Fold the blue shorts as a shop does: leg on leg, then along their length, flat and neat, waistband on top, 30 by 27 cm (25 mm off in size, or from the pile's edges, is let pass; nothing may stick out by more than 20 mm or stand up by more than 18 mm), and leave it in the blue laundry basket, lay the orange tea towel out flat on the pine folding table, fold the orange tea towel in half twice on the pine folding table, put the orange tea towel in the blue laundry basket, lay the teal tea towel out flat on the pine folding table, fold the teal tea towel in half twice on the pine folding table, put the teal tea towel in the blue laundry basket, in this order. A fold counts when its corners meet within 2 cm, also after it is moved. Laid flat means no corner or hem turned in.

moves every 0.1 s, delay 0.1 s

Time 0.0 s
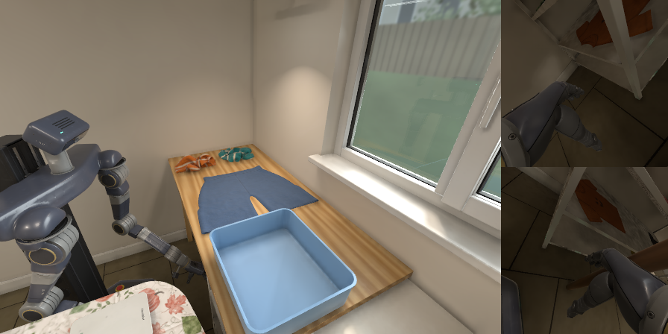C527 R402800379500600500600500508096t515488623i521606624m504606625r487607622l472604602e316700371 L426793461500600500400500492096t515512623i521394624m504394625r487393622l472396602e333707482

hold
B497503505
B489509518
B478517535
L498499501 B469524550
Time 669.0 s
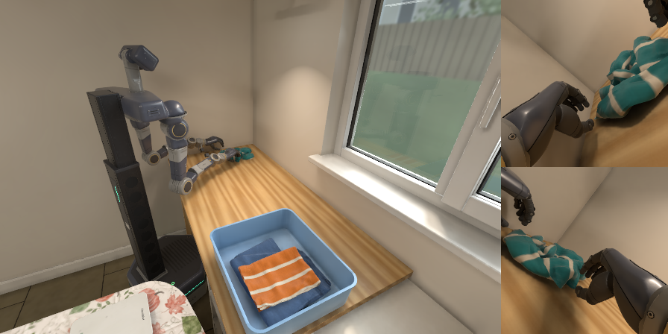C527 R471676615539573555542432560026t515527624i521567625m504567626r488568621l472570609e411657499 L442676665551573546428565476026t515474624i521433626m504433626r488432621l472430609e340657583

R502507504 L504507500
hold
hold
L500499499
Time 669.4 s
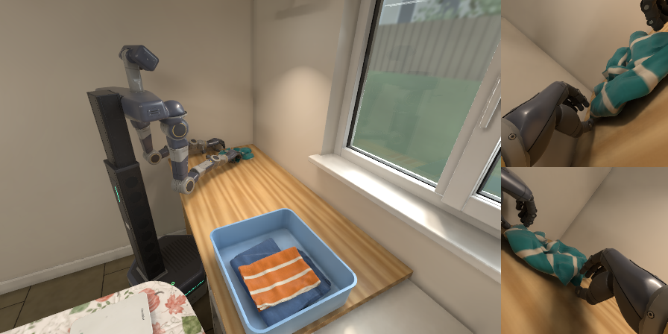C527 R472678617539573556542432560026t515527624i521567625m504567626r488568621l472570609e412657500 L443678665551573546428565476026t515474624i521433626m504433626r488432621l472430609e341656584

R500499499
hold
hold
hold
L500498499
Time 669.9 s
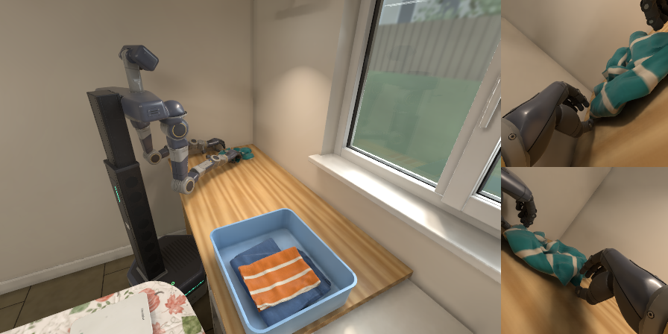C527 R472678617539573556542432560026t515527624i521567625m504567626r488568621l472570609e412657500 L443678665551573546428565476026t515474624i521433626m504433626r488432621l472430609e341656584

L500498499
hold
hold
R502498501496502503500t500502500i500498501m500498500r500498500l500498500 L500500499
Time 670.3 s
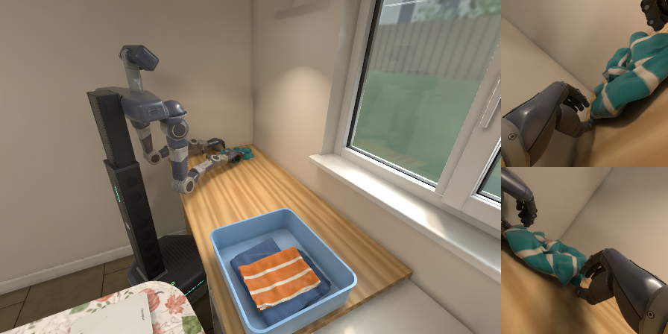C527 R472678617539573556542432560026t515527624i521567625m504567626r488568621l472570609e412657500 L443678665551573546428565476026t515474624i521433626m504433626r488432621l472430609e341656584

R504498502492504506500t501505499i500499500m500498499 L501501500
R503499503491505507500t500501500i500498500m500498500 L502501500
R501500503490505507500i500499500 L502501500
R501499503490504507500 L503501500
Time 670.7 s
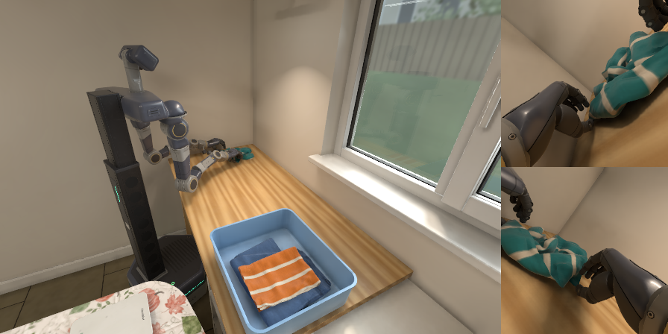C527 R473678617535584543553445564022t515529624i521565625m504565625r488566621l472568609e417657504 L444678665551573546428565476026t515474624i521433626m504433626r488432621l472430609e341656585

R502499503491504508500 L503500500
R502500502491505508500 L503499500
R502500502491505508500 L503499500
R502500502491505508500 L503499501
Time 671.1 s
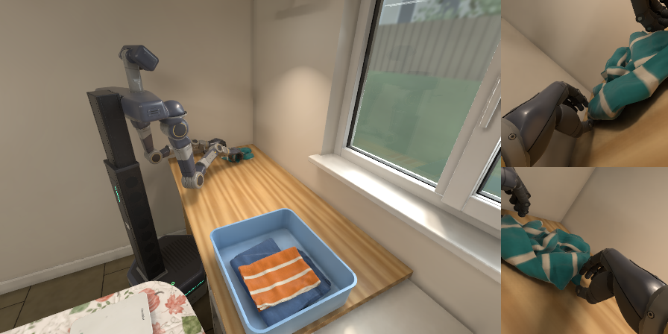C527 R474678618526592528564461567022t515528624i521565626m504565626r488566621l472568609e424656511 L445679666551573546428565476026t515474624i521433626m504433626r488432621l472430609e342656586

R503500502491505508500 L503499501
R503500502492505508500 L503500500
R502500502492504508500 L503500500
R502501501492504509500 L504499500
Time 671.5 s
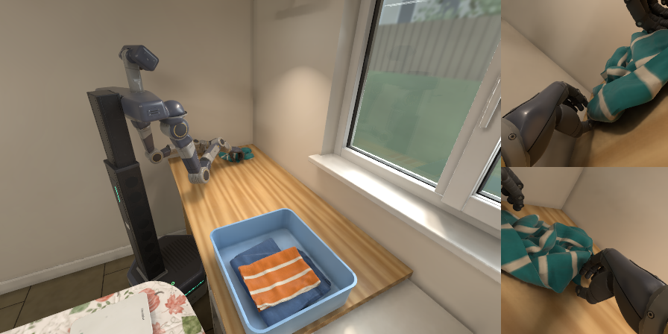C527 R475679619517597516571476566022t515528624i521565626m504565626r488566621l472568609e430654517 L447679666551573546428565476025t515473624i521433626m504433626r488432621l472430609e343656587

R503502501492504509500 L504499500
R503502502492504509500 L504499501
R502502501492504508500e515489517 L504499501
R501500500495502505500
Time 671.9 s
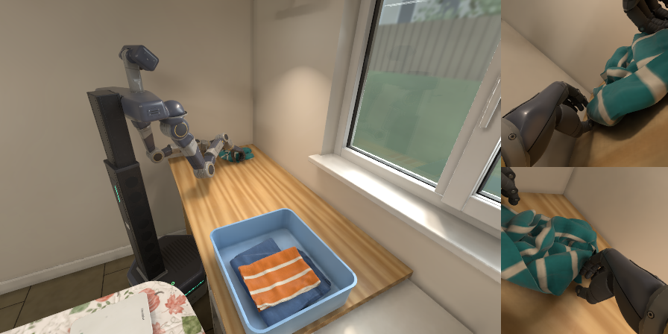C527 R475680619502600502578497563022t515528624i521565626m504565626r488566621l472568609e437649527 L449679667551573546428565476025t515473624i521433626m504433626r488432621l472430609e344655589

hold
hold
Lt501501501
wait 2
R500501499
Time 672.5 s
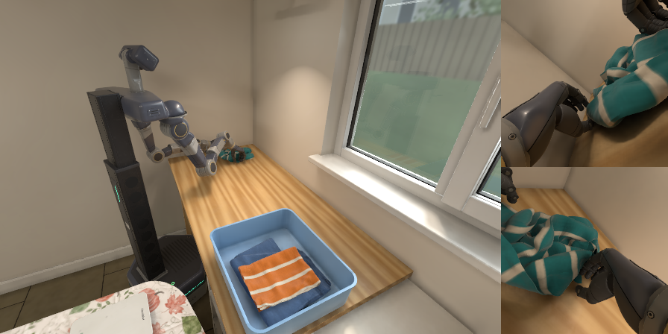C527 R476680619501600500578499562022t515528624i521565626m504565626r488566621l472568609e438648527 L449679667551573546428565476025t515473625i521433626m504433626r488432621l472430609e344655589

R500504499 Lt500502500
R500507499
R499506500
R499505499i500501500
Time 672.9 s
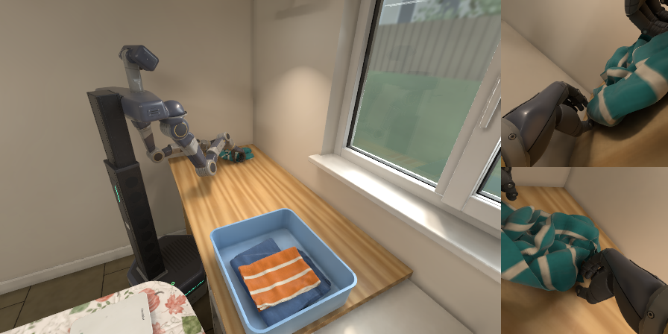C527 R476682619501600501578499562022t515528624i521564625m504565626r488566621l472568609e438648527 L449679667551573546428565476025t515473625i521433626m504433626r488432621l472430609e344655589

hold
R499504499
hold
Rt501500500i500502500
R499503499 Lt500502500
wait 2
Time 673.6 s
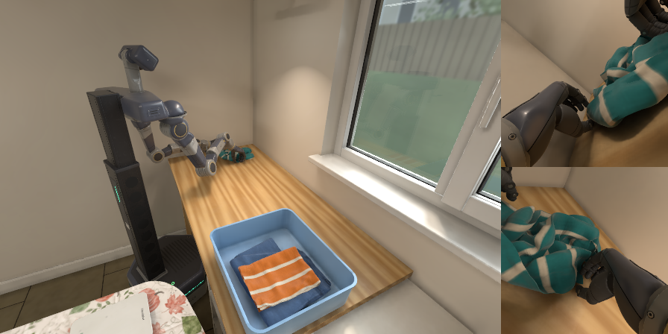C527 R476682619501600501578499562022t514528624i521565625m504565626r488566621l472568609e438648527 L449678667551573546428565476026t515474624i521433626m504433626r488432621l472430609e344655589

R500499499500497500500
R500498499501494499500
R499498500501491499500i501501501
R499497500501490499500i500500501
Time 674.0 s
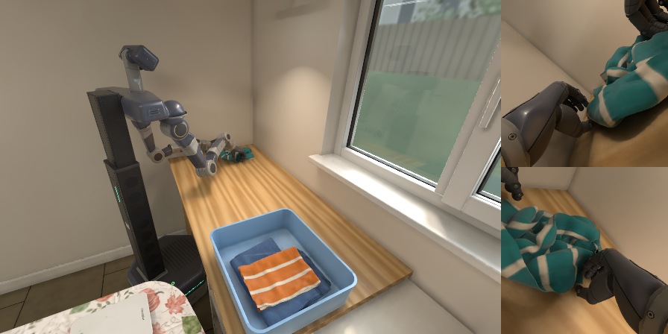C527 R476681619501600501573498569023t515528624i521566625m504565626r488566621l472568609e438649526 L449679667551573546428565476026t515474624i521433626m504433626r488432621l472430609e344655589

R499498500500489500500i500499500
R499499501500488501500
R499500502500487501500
R498500501499488500500
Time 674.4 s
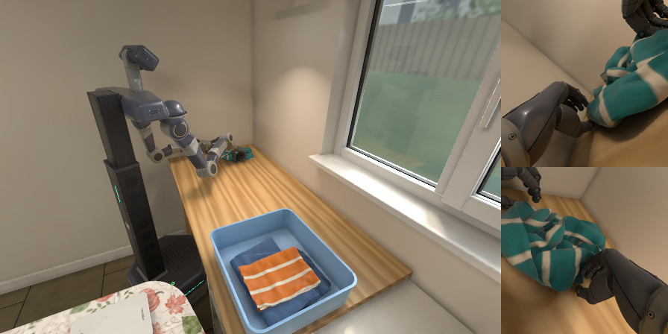C527 R476681620500600501559499581023t515528624i521565625m504565626r488566621l472568609e439648525 L449679667551573546428565476026t515474624i521433626m504433626r488432621l472430609e344655589

R498499500500493500500
hold
R500500499500500500500 Lt500502501
hold
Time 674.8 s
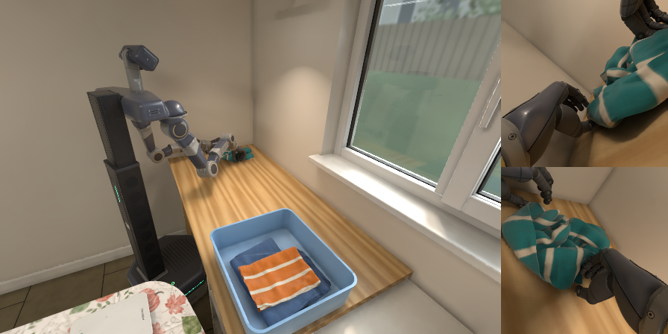C527 R475681620500600501554499584023t515528624i521565625m504565626r488566621l472568609e440648524 L449678667551573546428565476026t515473625i521433626m504433626r488432621l472430609e344655589

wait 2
R500501500
R500505500499500500500
R499506499
Rt500501500 Lt500503500
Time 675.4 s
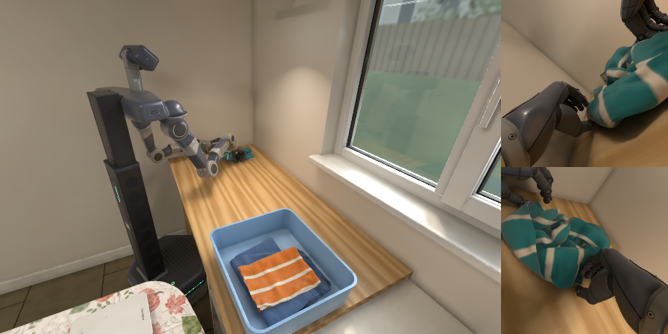C527 R475682621501600500554499584022t515528624i521564625m504565626r488566621l472568609e440648525 L449678667551573546428565476026t515473625i521433626m504433626r488432621l472430609e344655589

hold
R499505499
R499504499
hold
hold
R499503498i500502501
Lt501502500
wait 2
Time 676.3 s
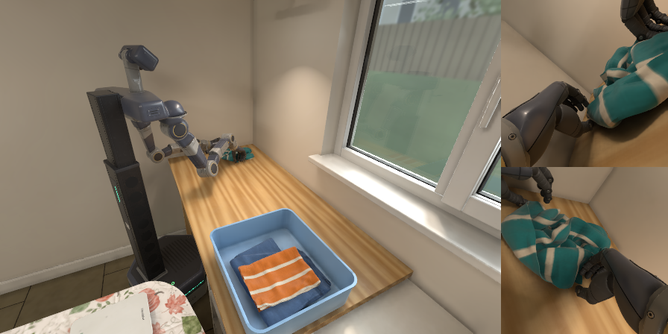C527 R475682621501600501554499584022t515528624i521564625m504565626r488566621l472568609e440648525 L449679667551573546428565476026t515474624i521433626m504433626r488432621l472430609e344655589

Rt499501501 L499500499t500501501i500503500m500502500r500501500l500502500
L498501499t500497501i500506500m500506500r500505500l500505500
Ri501503501 L498501499t500496501i500506500l500505500
Rt499500500 L498501499t500495500i500506500m500506500r500505500l500505500
R500504499 L499501499t500495500i500506500m500506500r500505500l500505500
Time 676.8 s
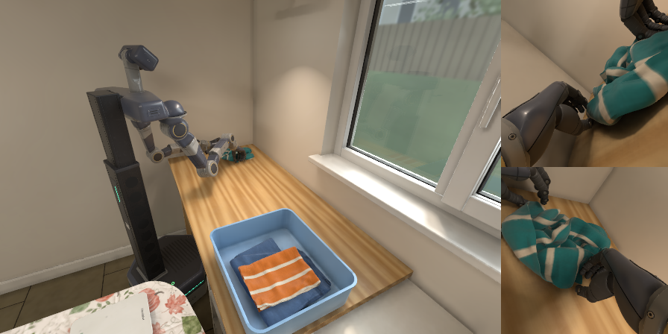C527 R475681621501600500554499584021t515529625i521565626m504565626r488566621l472568609e440648525 L448679667551573546428565476015t515469625i521439626m504439626r488437622l472435609e344655588

Rt499500499i500502500 L499501499t500494500i500506500m500506500r500505500l500505500
Rt499500499 L498501499i500507500m500506500r500505500l500505500
Lt500494500i500507500m500506500r500505500l500505500
L499499499t500494500i500507499m500506500r500505500l500505500
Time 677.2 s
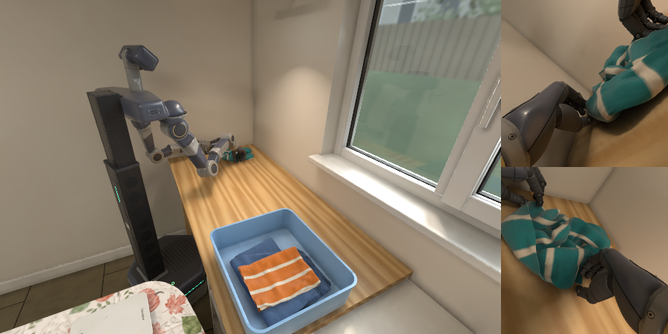C527 R475682621501600500554499584022t515528624i521565625m504565626r488566621l472568609e440648525 L448680666551573546428565476002t515463625i521447626m504446626r488443622l472441609e343656588

Lt500494499i500507498m500506499r500505500l500505500
Lt500492499m500506499r500505500l500505500
Li499504499m500502499r500506500l501506500
Lt501485495i498509497m500502499r500506500
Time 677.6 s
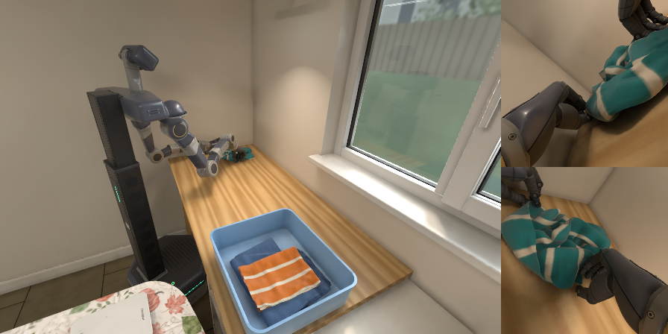C527 R475682621501600501554499584022t515528624i521565625m504565626r488566621l472568609e440648525 L447680666551573546428565476000t515461626i522448626m504453625r488449622l472448609e343656588

Lt502475489i498516493m501505497
Lt504467484i498520491m501508496
Ll500501500
Rt501500500
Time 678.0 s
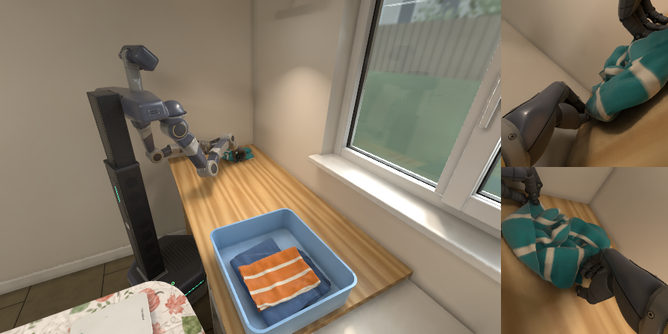C527 R475682621501600501554499584022t515528624i521565625m504565626r488566621l472568609e440648525 L447680666551573546428565476000t513460625i518448626m504455624r488453622l473451609e343656588

Li500520491
Ri499503501
Lm501504497
hold
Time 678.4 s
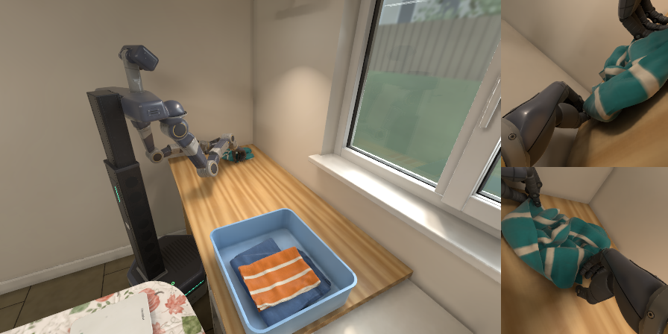C527 R475682621501600501553499585022t515528624i521565625m504565626r488566621l472568609e440648525 L447680666551573546428565476000t515458624i521448626m504455624r488453622l473451609e343656588

hold
R501503495i500503501
R502503491
R503503489i501502500
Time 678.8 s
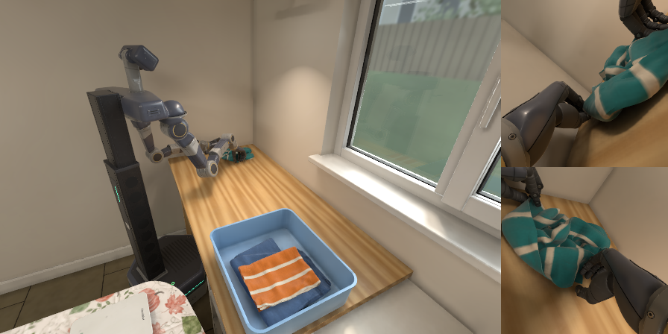C527 R476681620501600501553499585023t515528624i520567626m504565626r488566621l472568609e440649524 L447680666551573546428565476000t515457624i521448626m505454624r488453622l473451609e343656588

R503503488499500501500
R503503488
R503503489i500499500
R503503489i500498500
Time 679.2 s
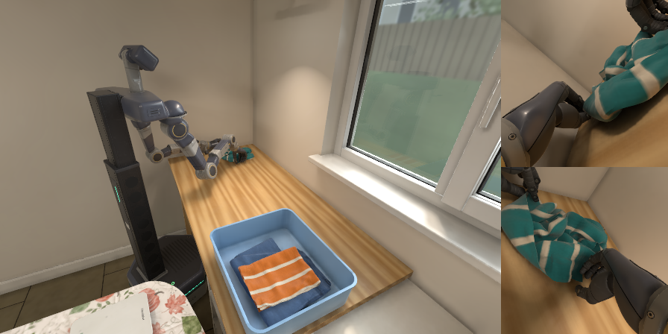C527 R477682615500600501553499585023t515528624i521568626m504565626r488566621l472568609e439650521 L448680666551573546428565476000t515457624i521448626m505454624r488453622l473451609e343656588

R503503489
R503503489i500498500
R503503489i499498500
R502503492
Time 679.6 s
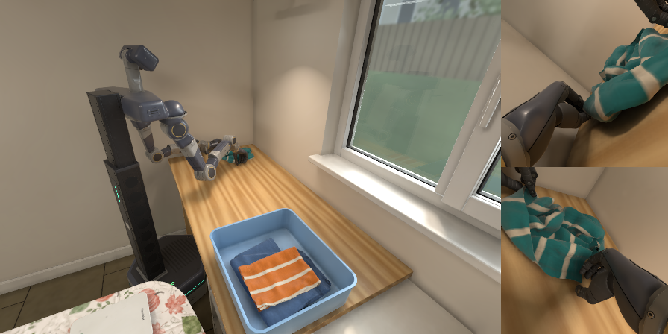C527 R479682612500600501553499585022t515528624i521566626m504565626r488566621l472568609e437651519 L448680666551573546428565476000t515457624i521448626m505454624r488453622l473451609e343656588

hold
Ri500499500
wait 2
R499496499t500496500i500504500m500504500r500504500l500504500
R499493498i500505500
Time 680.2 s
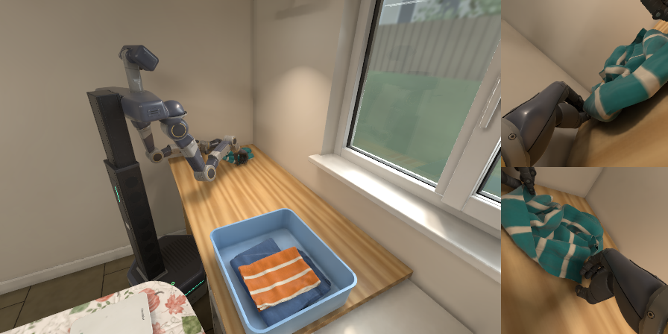C527 R479682611500600501553499585022t515528624i521565625m504565626r488566621l472568609e437651518 L448680666551573546428565476000t515457624i521448626m505454624r488453622l473451609e343656588

R499491498501499499500
R499491498503498498500
R495493499506495497500
R492494499510492496500
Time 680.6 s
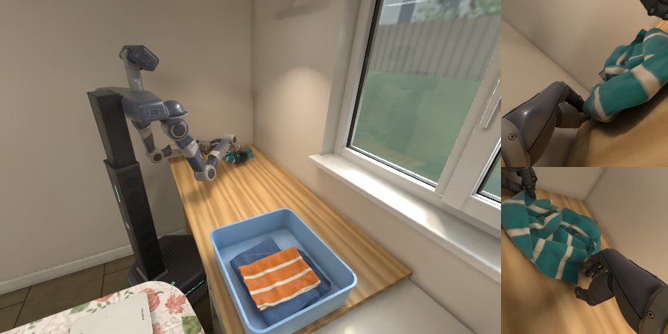C527 R479678611502600503551496586030t515525624i521570625m504569626r488570621l472572609e436652517 L448680666551573546428565476000t515457624i521448626m505454624r488453622l473451609e343656588

R489496499511491495500i500499500
R488497499510492495500
R491498500506495497500
hold
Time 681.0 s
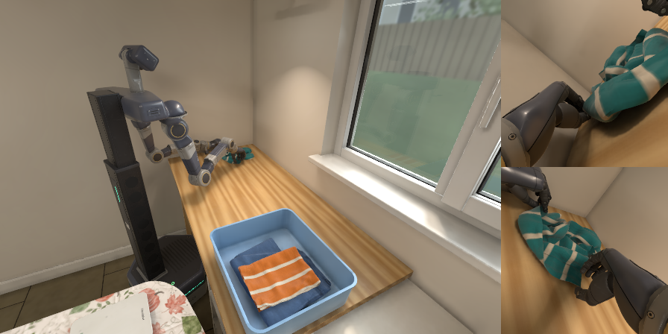C527 R475676611508598517540481589030t515525624i521569625m504569626r488570621l472572609e430654511 L448680666551573546428565476000t515457624i521448626m505454624r488453622l473451609e343656588

hold
R500500499
hold
hold
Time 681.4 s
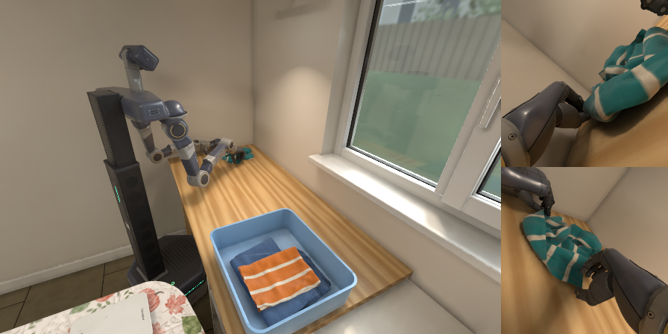C527 R474676611508598519539479590030t515525624i521569625m504569626r488570621l472572609e430655511 L448680666551573546428565476000t515457624i521448626m505454624r488453622l473451609e343656588

hold
R501502500499499500500
R503504500498497500500
R503505501498496501500
R503505501498497501500
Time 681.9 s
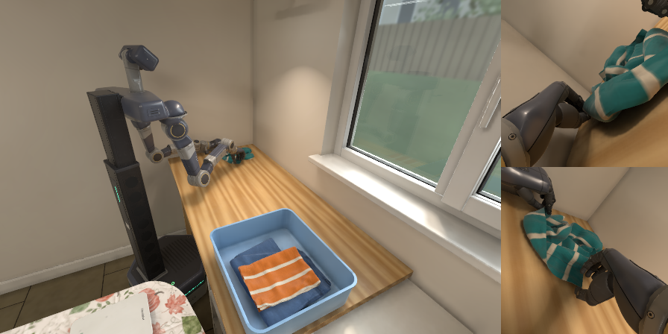C527 R475678612507598517536481591030t515525624i521569625m504569626r488570621l472572609e431654512 L448680666551573546428565476000t515457624i521448626m505454624r488453622l473451609e343656588

R502504501498497501500
R502503502497497501500
R501504504496498501500
R500504504496498501500
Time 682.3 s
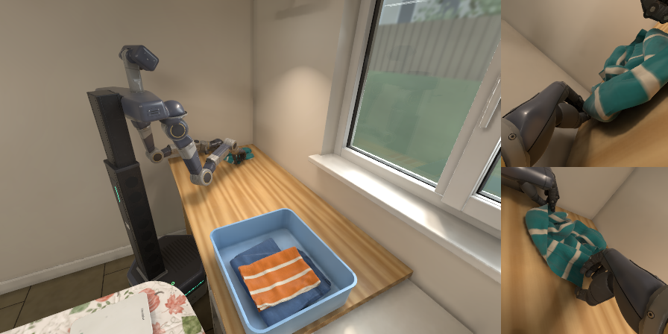C527 R476680612505599513532486594030t515525624i521569625m504569626r488570621l472572609e435653514 L448680666551573546428565476000t515457624i521448626m505454624r488453622l473451609e343656588

R500502502497499501500
hold
hold
hold
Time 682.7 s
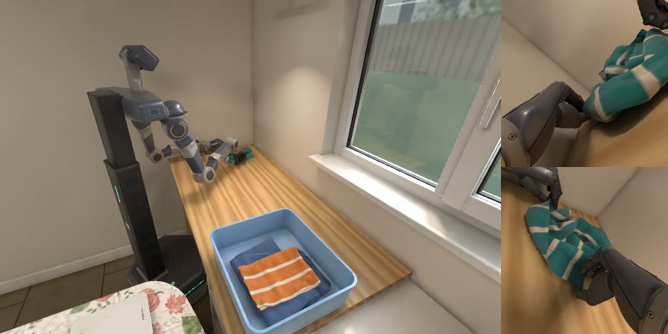C527 R477681613503599510532490594030t515525624i521569625m504569626r488570621l472572609e436652515 L448680666551573546428565476000t515457624i521448626m505454624r488453622l473451609e343656588

hold
R500501501499500500500
R500503502497500501500
R500504503495500502500
R501504504495500502500
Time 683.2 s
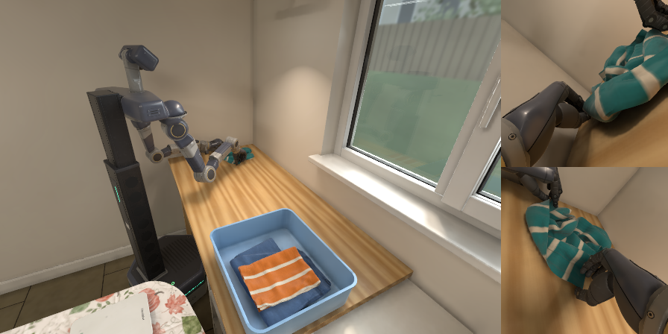C527 R477681614502600506532494595031t515523624i521569625m504569626r488570621l472572609e439651517 L447680666551573546428565476000t515457624i521448626m505454624r488453622l473451609e343656588

R501504504496500501500t500501500
Rt500503500
hold
R499504499500500500500t500504500i500501500m500501500
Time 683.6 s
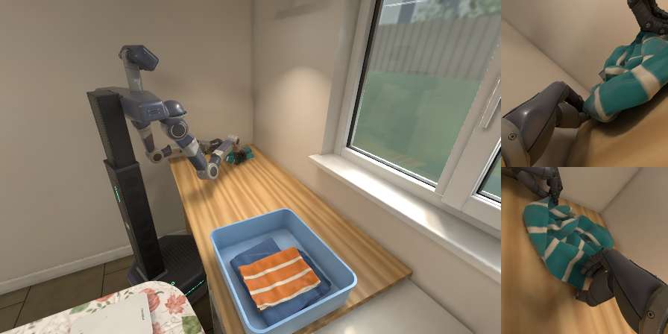C527 R477682615501600502532498595032t515523625i521569625m504569625r488570621l472572609e441649520 L448680666551573546428565476000t515457624i521448626m505454624r488453622l473451609e343656588

Rt500504500
R499503499
Rt500504500
Rt500504500
hold
Rt500505499
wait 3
Rt500507500i500495500m500495500r500496500l500495500
Rt500505500
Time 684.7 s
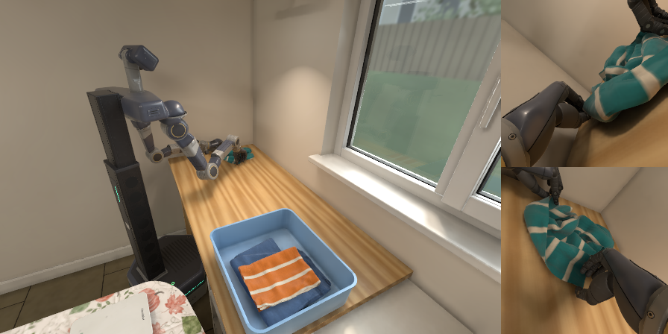C527 R477682615501600502532498595028t515526624i521568625m504569625r488569621l472571609e441649520 L448680666551573546428565476000t515457624i521448626m505454624r488453622l473451609e343656588

R500504499t500505500i500495500m500495500r500496500l500495500
Rt500506500i500495500m500495500r500496500l500495500
Ri500495500m500495500r500496500l500495500
Rt500507500i500494500m500495500r500496500l501495500
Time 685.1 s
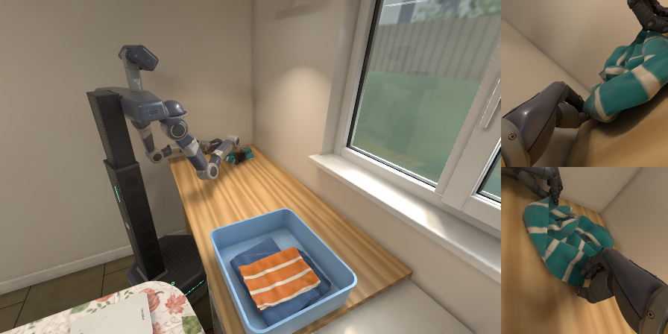C527 R477681615501600502531498595019t515528625i521562626m504562625r488563621l472564609e441649520 L447680666551573546428565476000t515457624i521448626m505454624r488453622l473451609e343656588

Rt500508499i500494500m500495500r500496500l501495500
Rt500509499i500494500m500495500r500496500l500495500
Rt500510499i500494500m500495500r500496500l500495500
Rt500509499i500493500m500494500r500495500l500495500
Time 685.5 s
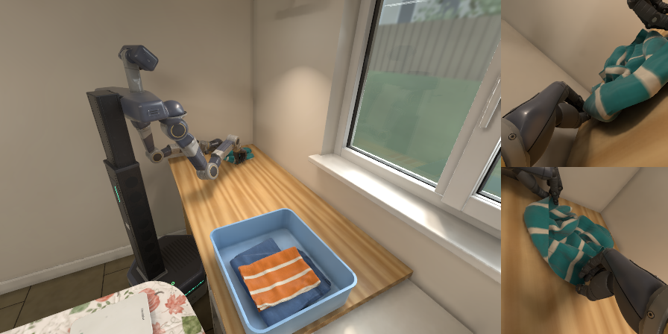C527 R477681615501600502532498595009t515533626i521556626m504556626r488559621l472558609e441649520 L448680666551573546428565476000t515457624i521448626m505454624r488453622l473451609e343656588

Rt500509499i500493499m500494500r500495500l500495500
R499504499t500509499i500492498m500494500r500495500l500495500
Rt500507499m500494499r500495500l500495500
R499505498t500508499r500495500l500496500
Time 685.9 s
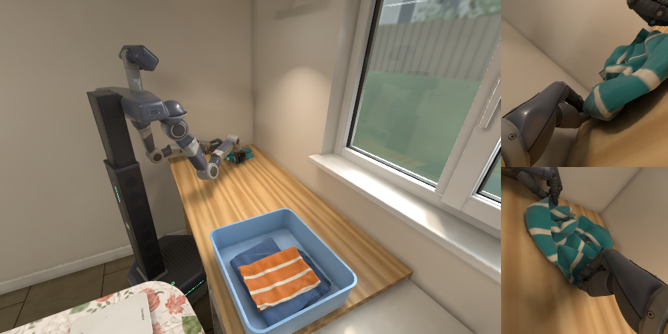C527 R477681615501600502532498595000t514539625i521549625m504549626r488553622l472552609e441649520 L448680666551573546428565476000t515457624i521448626m505454624r488453622l473451609e343656588

Rt501508499i500499500m500499500r500494500
Rt502516494i499493497m501496498
Rt503526488i498486494m501492496
R500504499t504535484i497482492m501490495
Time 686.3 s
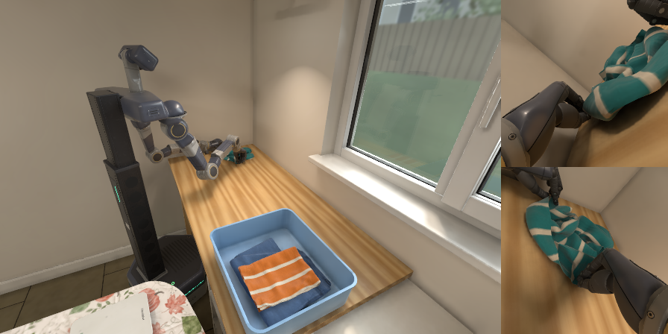C527 R477682615501600502532498595000t513543625i521548625m504548625r488547622l472549609e441649520 L447680666551573546428565476000t515457624i521448626m505454624r488453622l473451609e343656588

hold
R499504498
hold
hold
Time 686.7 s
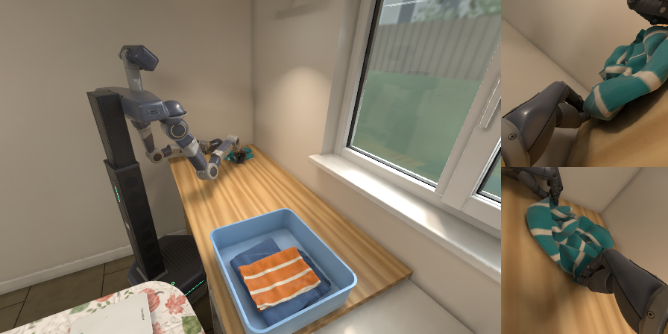C527 R477682616501600502531497595000t513547624i522547625m503547625r488547622l472549609e441649520 L447680666551573546428565476000t515457624i521448626m505454624r488453622l473451609e343656588

hold
R500505498
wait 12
R499497498501501500500
R499494497502501500500
R499491497503502500500
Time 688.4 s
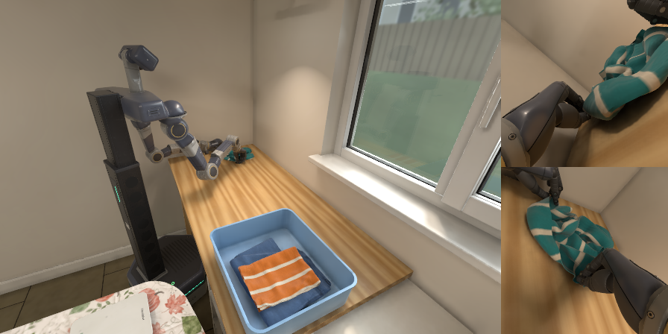C527 R477681615501600503532497595000t513548624i522547625m502548626r488547622l472549609e440650519 L448680666551573546428565476000t515457624i521448626m505454624r488453622l473451609e343656588

R498489497503502499500
R497488496505503498500
R496488496506504498500
R496489495506504497500
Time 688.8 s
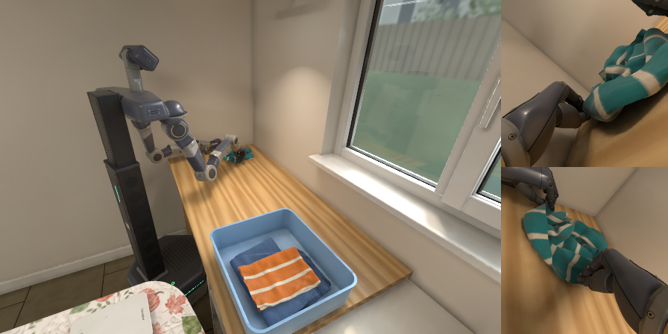C527 R476676614503599509536490593000t513548624i522547625m502548626r488547622l472549609e437652516 L448680666551573546428565476000t515457624i521448626m505454624r488453622l473451609e343656588

R496490495506503497500
R497494496504502499500t502495501i499503501m502503500r500504500l500504500
hold
Rm501502499
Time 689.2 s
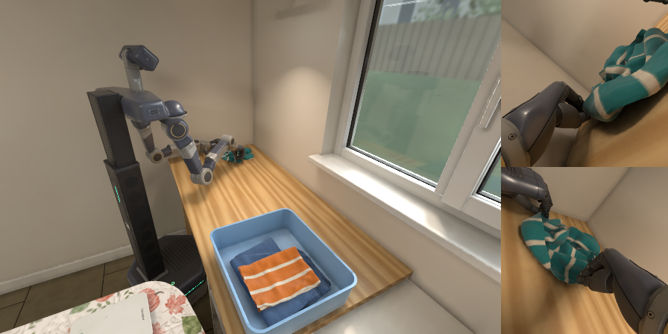C527 R475673613507598516539483590000t513546624i522550626m503549626r488548621l472551609e433653514 L448680666551573546428565476000t515457624i521448626m505454624r488453622l473451609e343656588

hold
Rt502501499i499498499
Rt501500499
Rt501499499i500499499
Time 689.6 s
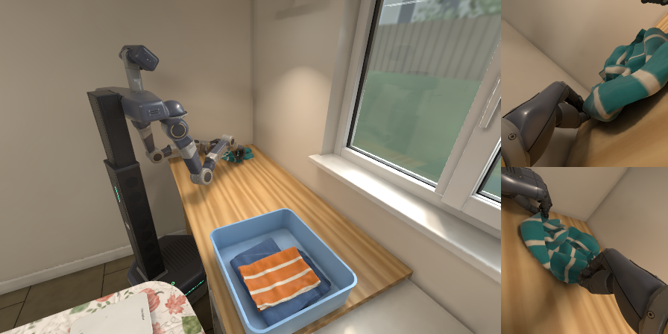C527 R475673613507599516539483590000t513545624i522551626m504550625r488551622l472553609e433653514 L448680666551573546428565476000t515457624i521448626m505454624r488453622l473451609e343656588

Rt501500499
Rt501502499i500498499
hold
R499499499501500499500t501496501i501504501m499506501r499505501l499504501
